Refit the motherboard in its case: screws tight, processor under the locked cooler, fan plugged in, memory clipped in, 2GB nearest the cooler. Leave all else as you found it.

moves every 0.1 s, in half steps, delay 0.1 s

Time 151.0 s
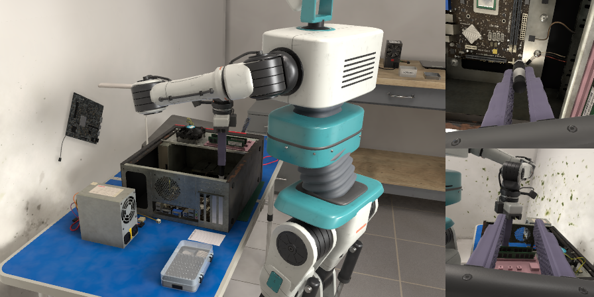C522 R527596647451499413413500549043e614569661 L499647581500600500501500600017e452575522

hold
hold
L501502502
hold
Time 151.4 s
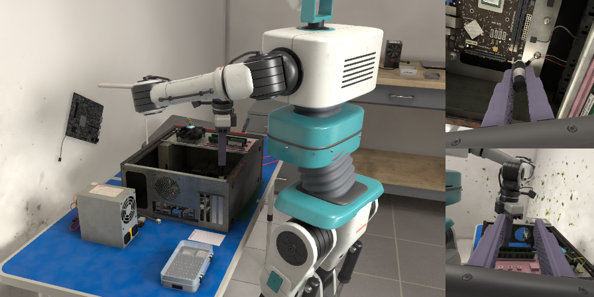C522 R527596647451499413413500549043e614569661 L499647581500600500497500600017e452575522

L500504500
L500504500
L498504501
hold
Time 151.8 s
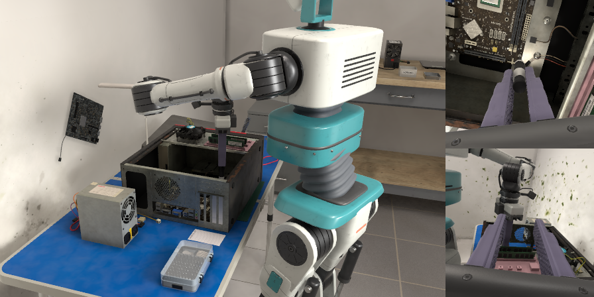C522 R527596647451499413413500549043e614569661 L499648581500600500497500600017e452575522

L500500500
hold
hold
hold
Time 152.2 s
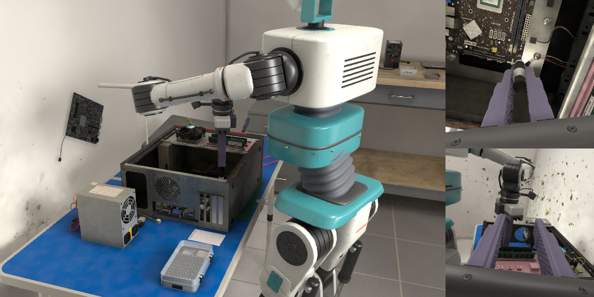C522 R527596647451499413413500549043e614569661 L499648581500600500497500600017e452575522

hold
hold
L500500500
L500502500500508500500
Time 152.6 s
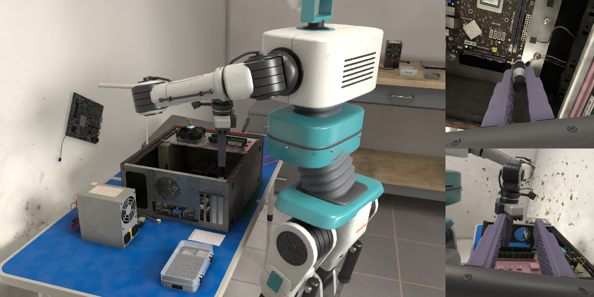C522 R527596647451499413413500549043e614569661 L499648581500600500497500600017e452575522

L500502500500546500500
L500502500500584500500
L500502500500600500500
L502502499500604500500
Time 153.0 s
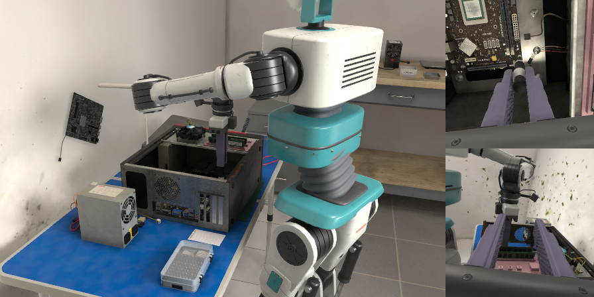C522 R527596647451499413413500549043e614569661 L499648581500600500539500592017e452574523

L502502499500606500500
L499500496502606499500
L497502497501606498500e496478499
L499502498500604500500
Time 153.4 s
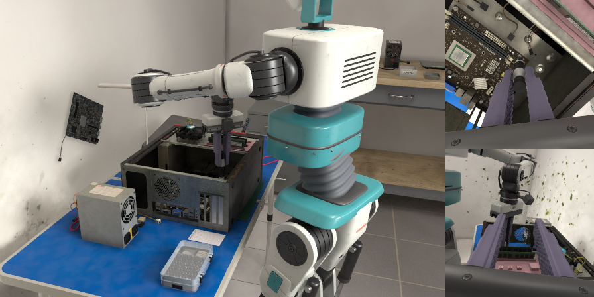C522 R527596647451499413413500549043e614569661 L499648581500600501593499536017e452571524

L501500502498604501500
L498500501500606500500
L500502500500606500500
L500500500500606500500
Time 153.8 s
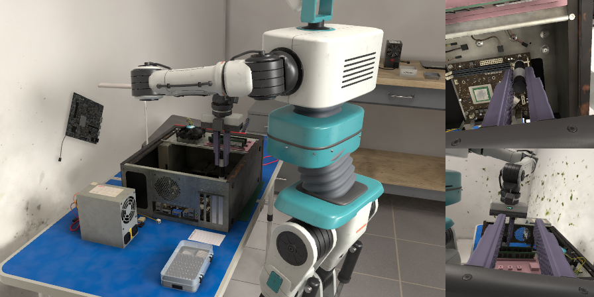C522 R527596647451499413413500549043e614569661 L499648581501600500591499458017e451566525

L498500501500606500500
L500502500500604500500e500480506
L498500499502604499500
L501500502500606500500
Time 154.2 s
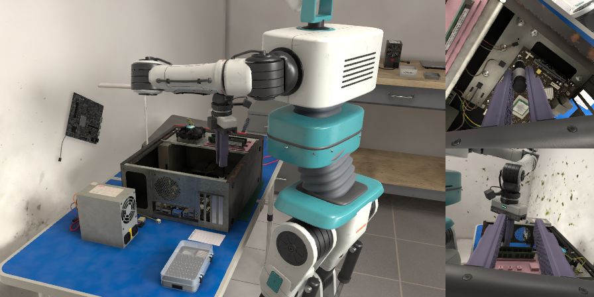C522 R527596647451499413413500549043e614569661 L499648581500600500533500406017e451563526

L502500499501606502500
L502500499501606502500
L498500501500604500500
L498500501500604500500
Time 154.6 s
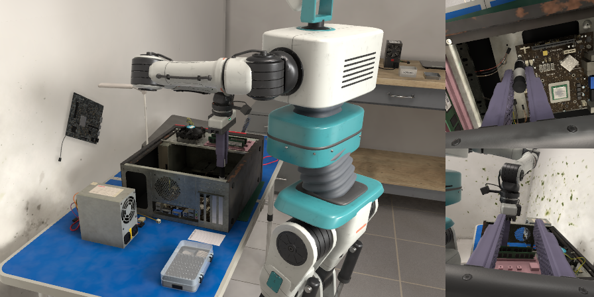C522 R527596647451499413413500549043e614569661 L499648581500600500454500411017e451560527

L500500500500606500500
L498500501500606500500e502484506
L499502502500604500500
L501500502500598500500
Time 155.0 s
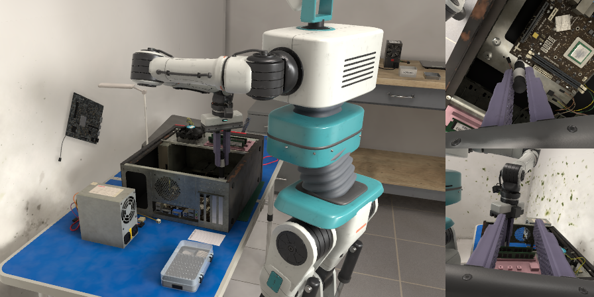C522 R527596647451499413413500549043e614569661 L499648581501600500404501471017e451558527

L500500500500562500500
hold
hold
hold
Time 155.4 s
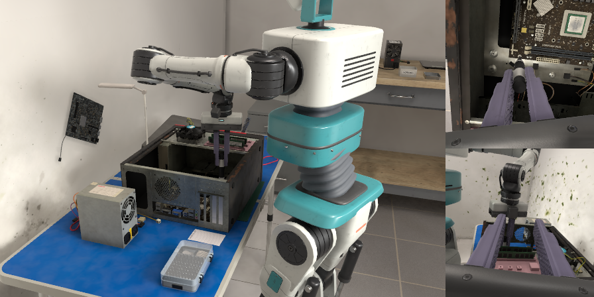C522 R527596647451499413413500549043e614569661 L499648581501600500400501507017e452556528

hold
hold
hold
hold
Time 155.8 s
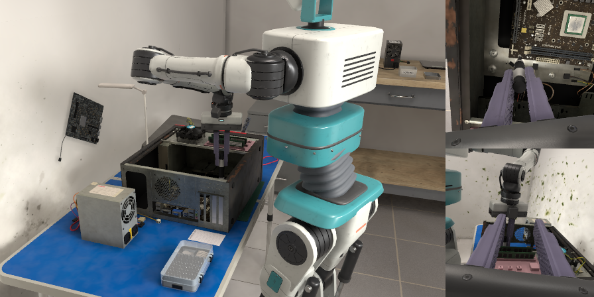C522 R527596647451499413413500549043e614569661 L499648581501600500400501507017e452556528

L500494500
L500488500500494500500
L500490500500456500500
L499496498500416500500
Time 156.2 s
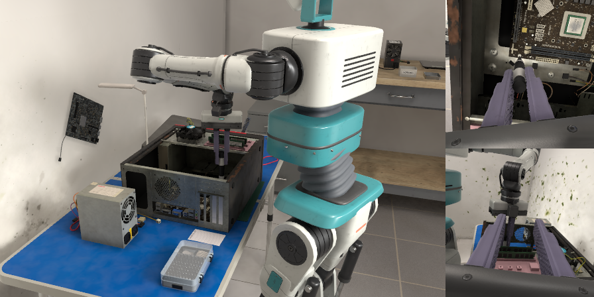C522 R527596647451499413413500549043e614569661 L499647581500600500400501501017e452556528

L499500498500398500500e499502498
L500500500500396500500
L500500500500396500500
L500500500500394500500
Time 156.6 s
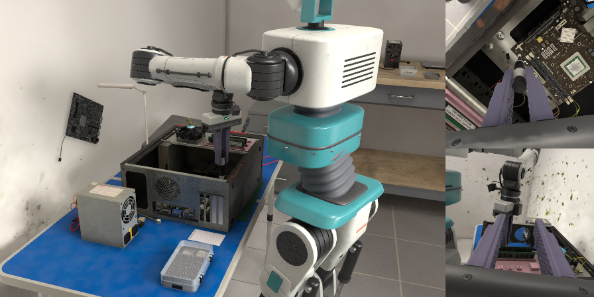C522 R527596647451499413413500549043e614569661 L499647581500600500427500431017e451556527

L502500499500394500500
L502500501498394501500
L500500500500396500500
L500500500500396500500
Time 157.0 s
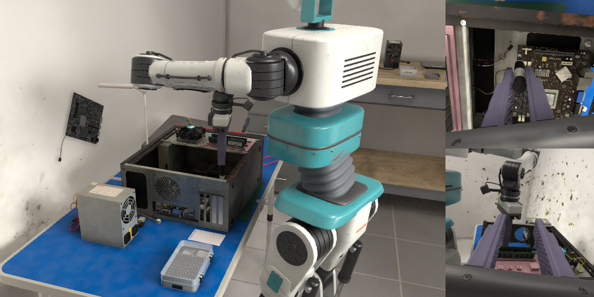C522 R527596647451499413413500549043e614569661 L499647581500600500499500400017e451560527

R500500500 L500500500500394500500
L500500500500394500500e499504498
L500500500500396500500
L500500500500396500500
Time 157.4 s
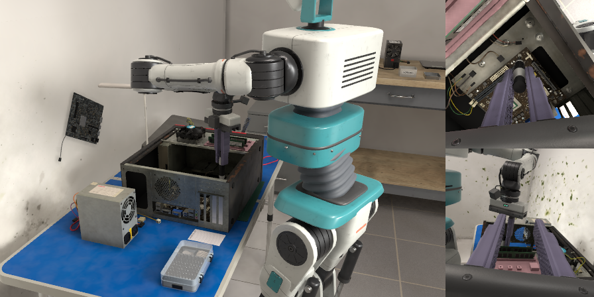C522 R527596647451499413413500549043e614569661 L499647581500600500571500430017e451562526

L499500498500394500500
L500500500500394500500
L500500500500394500500
L500500500500394500500
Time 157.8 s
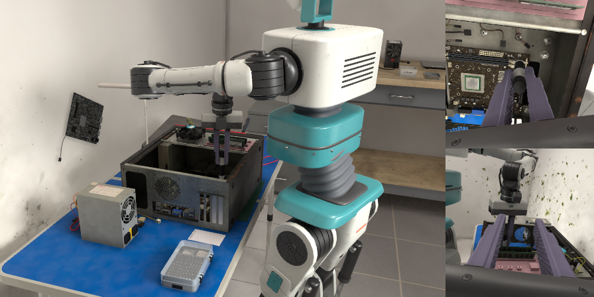C522 R527596647451499413413500549043e614569661 L499647581501600500600499503017e451565525

L500500500500396500500
L501500502498396501500e502510501
L501500502498394501500
L500498500500394500500
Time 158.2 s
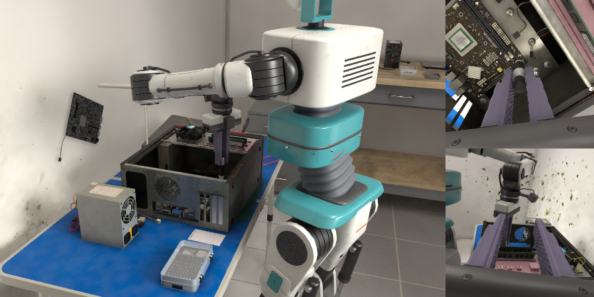C522 R527596647451499413413500549043e614569661 L499647581500600500568500574017e451569524

L499500498500396500500
L500500500500402500500
L501500502498440501500
L502500499500480500500
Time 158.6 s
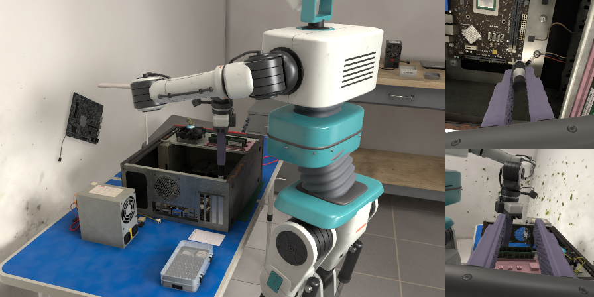C522 R527596647451499413413500549043e614569661 L499647581501600500501500600017e452573522

hold
L499500498500500500500
L498500501
L498502501
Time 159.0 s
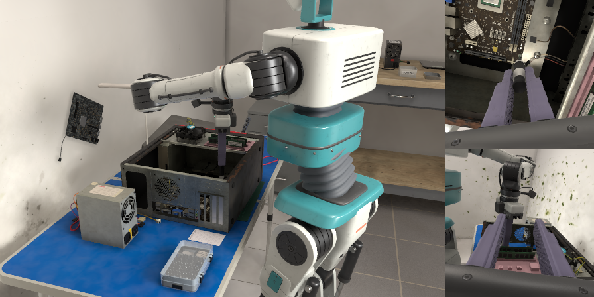C522 R527596647451499413413500549043e614569661 L499647581501600500497500600017e452573522

L500504500
L500506500
L500506500
L500504500
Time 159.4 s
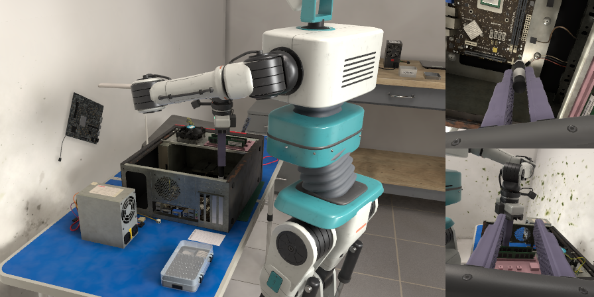C522 R527596647451499413413500549043e614569661 L499648581500600500497500600017e452574522

L500504500500508500500
L500502500500544500500e497484505
L500500500500584500500
L500502500500602500500
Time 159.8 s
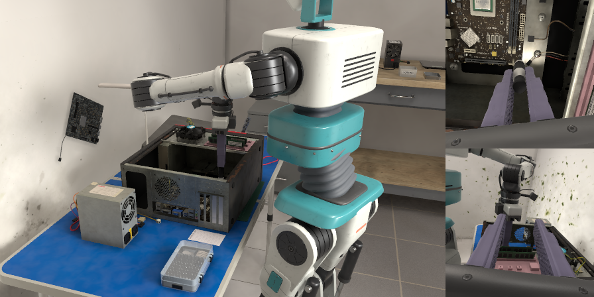C522 R527596647451499413413500549043e614569661 L499648581500600500520500598017e452573523

L500500500500604500500
L500500500500606500500
L500502500500606500500
L500502500500604500500
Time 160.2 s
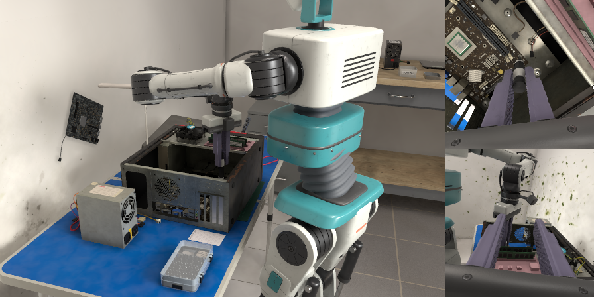C522 R527596647451499413413500549043e614569661 L499649581500600500584500553017e451569524

L499500498502604499500e499480504
L499500498502606499500
L500500500500606500500
L500500500500604500500
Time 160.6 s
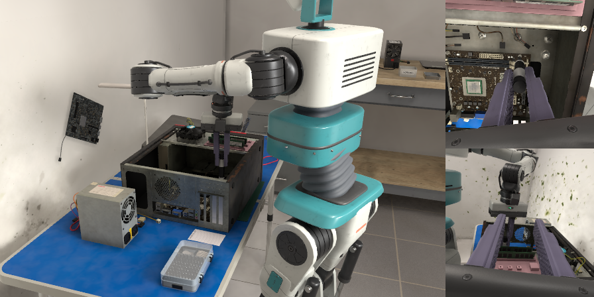C522 R527596647451499413413500549043e614569661 L499649581500600500597500477017e451565525

L500500500500604500500
L500500500500606500500
L500500500500606500500
L498500501500606500500e499480504
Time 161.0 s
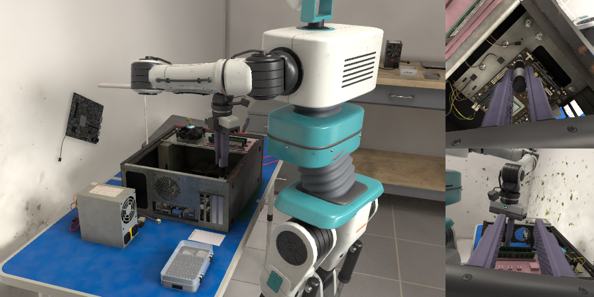C522 R527596647451499413413500549043e614569661 L499649581500600500551500414017e451563526

L498500501500606500500
L498500501500604500500
L500500500500604500500
L500500500500606500500
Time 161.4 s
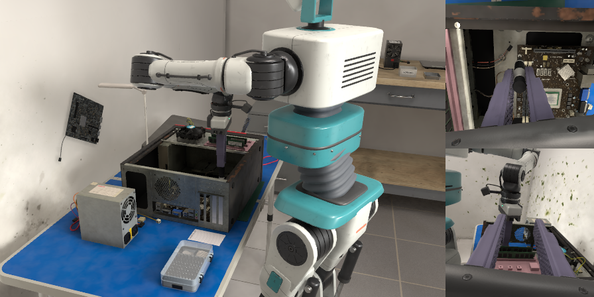C522 R527596647451499413413500549043e614569661 L499649581501600500474500404017e451559527

L502502499501606502500
L500500500500606500500e502486506
L500500500500606500500
L500502500500604500500
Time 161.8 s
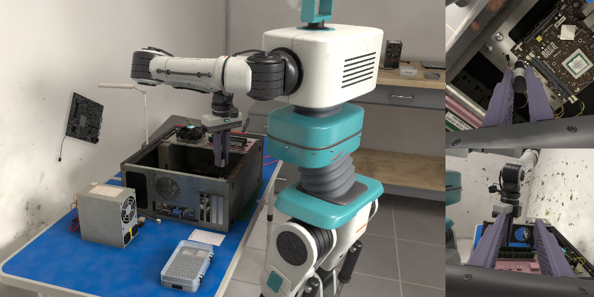C522 R527596647451499413413500549043e614569661 L499649581500600500412500453017e452557528

L501500502500598500500
L500500500500560500500
L500500500500520500500
hold
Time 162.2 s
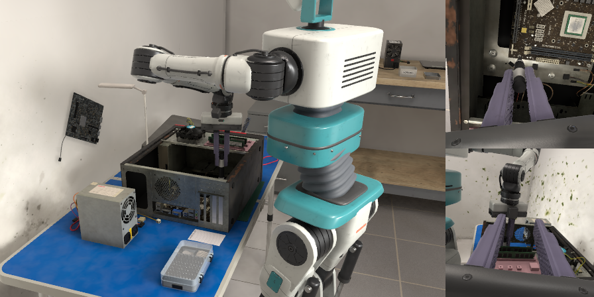C522 R527596647451499413413500549043e614569661 L499649581500600500400500507017e452555528

hold
hold
hold
hold
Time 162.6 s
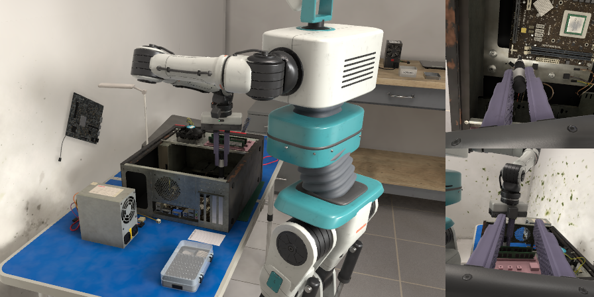C522 R527596647451499413413500549043e614569661 L499649581500600500400500507017e452555528

hold
hold
L500494500
L500490500500494500500
L500492500500456500500e499492498
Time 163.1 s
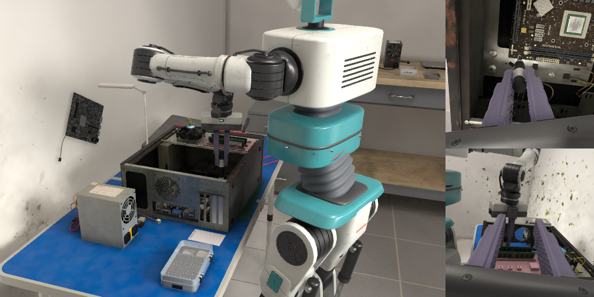C522 R527596647451499413413500549043e614569661 L499648581500600500400500507017e452555528

L500496500500416500500
L500498500500398500500
L500500500500396500500
L499500498500396500500
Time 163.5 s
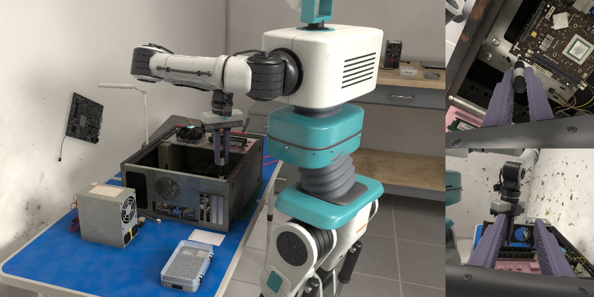C522 R527596647451499413413500549043e614569661 L499647581500600500410500456017e452555528

L499500498500394500500
L500500500500394500500
L500500500500394500500e499504498
L502500499500394500500
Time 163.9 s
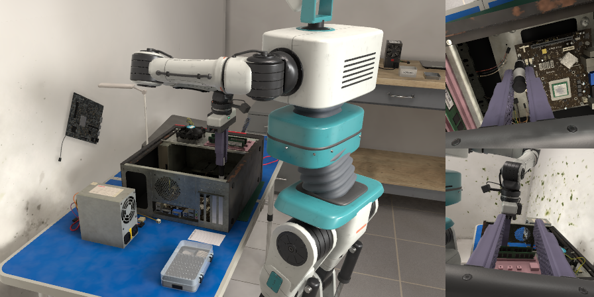C522 R527596647451499413413500549043e614569661 L499647581500600500469500405017e451558527

L502500499500396500500
L500500500500396500500
L499498502500394500500
L500500500500394500500
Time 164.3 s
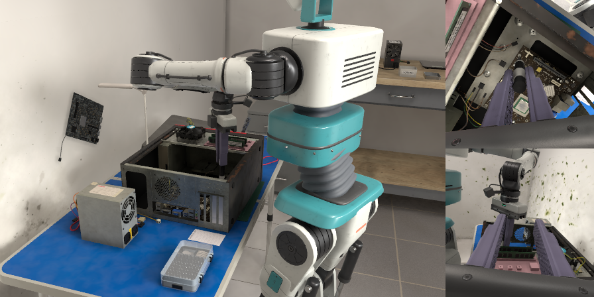C522 R527596647451499413413500549043e614569661 L499647581500600500547500412017e451560526

L500500500500396500500e499508496
L501500498500396500500
L500500500500394500500
L500500500500394500500
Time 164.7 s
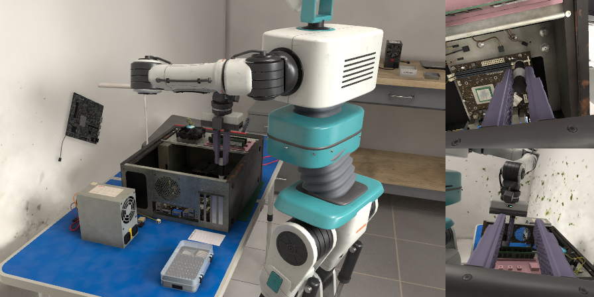C522 R527596647451499413413500549043e614569661 L499647581500600500596500472017e451563525

L500500500500394500500
L501500502498396501500e502512501
L501500502498396501500
L500500500500394500500
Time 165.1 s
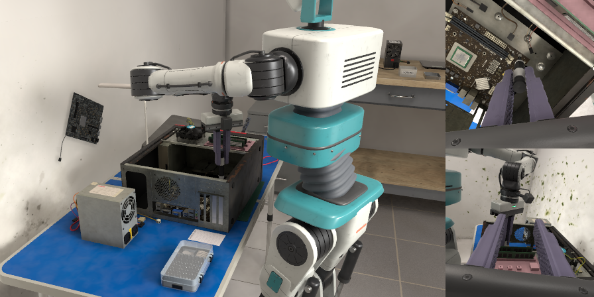C522 R527596647451499413413500549043e614569661 L499647581500600500586500550017e451566524

L500500500500402500500
L500500500500440500500
hold
hold
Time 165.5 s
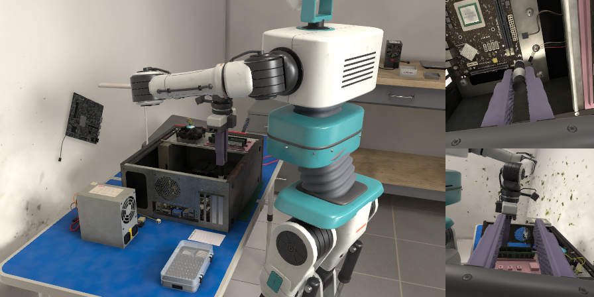C522 R527596647451499413413500549043e614569661 L499647581501600500538500593017e451570523

L500498500500500500500
hold
L500500500
L500502500
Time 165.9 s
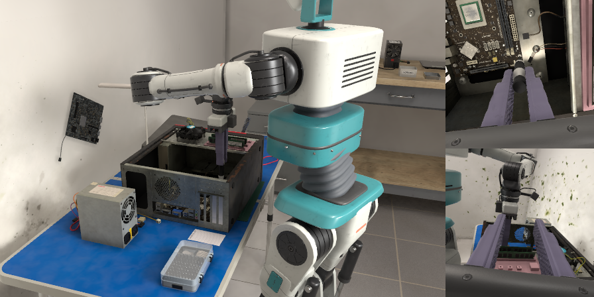C522 R527596647451499413413500549043e614569661 L499647581500600500536500593017e451570523

L500504500
L500506500
L502506499
L502506499
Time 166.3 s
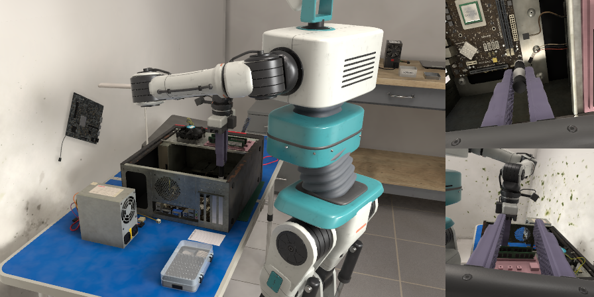C522 R527596647451499413413500549043e614569661 L499648581501600500536500593017e451570523

L500504500500506500500e499492502
L500502500500544500500
L500502500500584500500
L500502500500602500500
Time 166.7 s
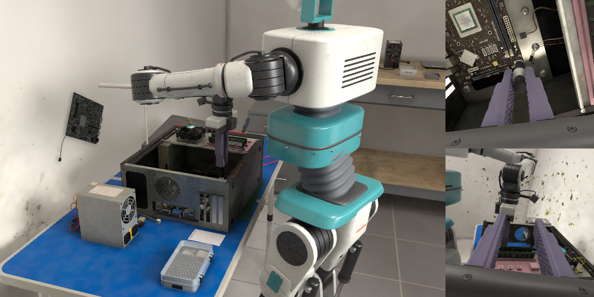C522 R527596647451499413413500549043e614569661 L499649581500600500557500582017e451569524

L500500500500604500500
L500500500500606500500
L500502500500606500500e500482506
L499500498502604499500
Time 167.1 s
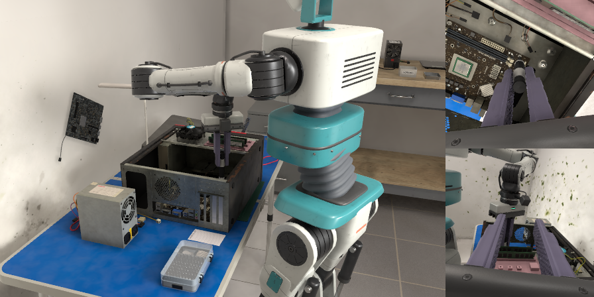C522 R527596647451499413413500549043e614569661 L499649581500600500599500516017e451566525

L499500498502604499500
L500502500500606500500
L501500502498606501500
L498500501500606500500e502484508
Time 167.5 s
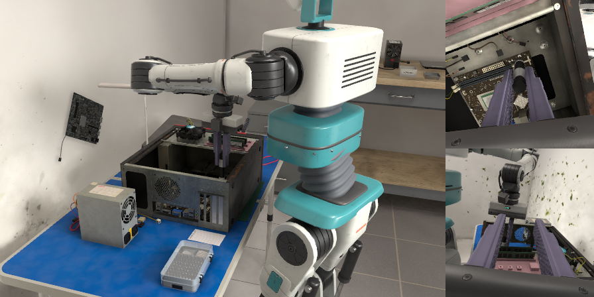C522 R527596647451499413413500549043e614569661 L499649581500600500580500441017e451563526

L500500500500606500500
L500500500500604500500
L500500500500604500500
L500500500500606500500
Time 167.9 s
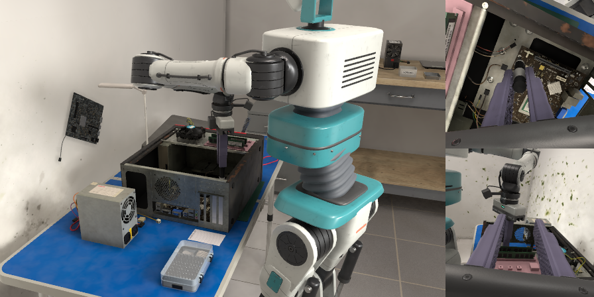C522 R527596647451499413413500549043e614569661 L499649581500600500513500401017e451560527

L500500500500606500500e499482502
L500500500500606500500
L498500501500604500500
L500500500500604500500
